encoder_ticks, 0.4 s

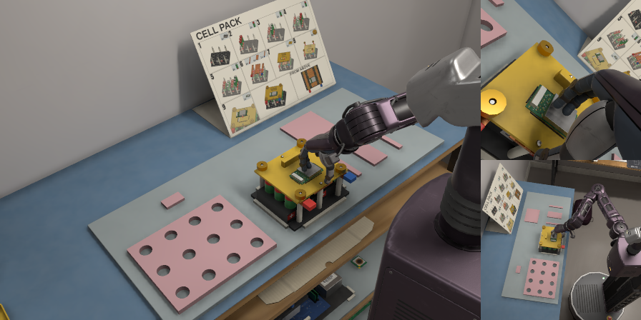R joints 91 79 -102 138 46 -72 78, 410 -255 976, 0 0 -100, 99 -16 0, 48, tips 13 9 104, 20 69 106, 5 70 105, -8 34 55, -18 33 50. Torso joints 683. Base. Camera -23 449 1708, 52 -56 -65, -75 -65 -4
3086,2946,890,3622,2568,1231,2932,48,13,9,104,20,69,106,5,70,105,-8,34,55,-18,33,50,683,0,0,2048

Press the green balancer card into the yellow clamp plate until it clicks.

3072,2941,883,3618,2549,1237,2941,48,13,9,104,20,70,106,6,70,105,-8,34,55,-18,33,50,683,0,0,2048
